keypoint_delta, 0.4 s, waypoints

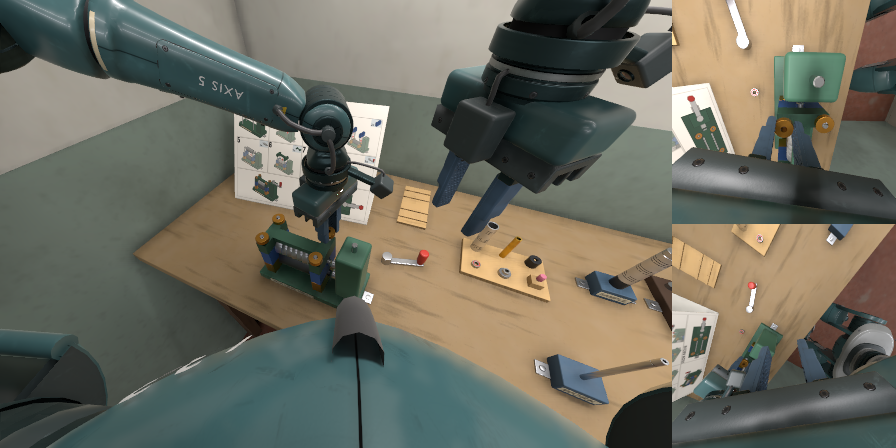R 135 172 177, 0 100 1, 39 1 -92, 37. L -14 326 275, 0 100 -1, -58 -1 -81, 23. Base. Head 4 48. Camera 474, 0 74 67, 100 0 0

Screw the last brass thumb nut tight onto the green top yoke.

R500500500 L500508500505499508495499492 B500500500 E500499
